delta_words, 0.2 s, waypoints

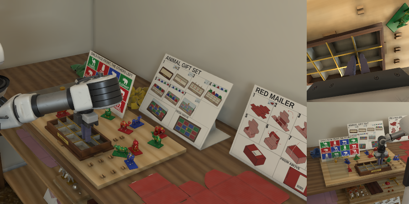R -219 856 1384, 1 100 1, 62 0 -78, 14. Base. Camera 913, 2 44 90, 100 -5 0

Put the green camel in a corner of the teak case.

R right 2 up 26 tipaway 0 open 18
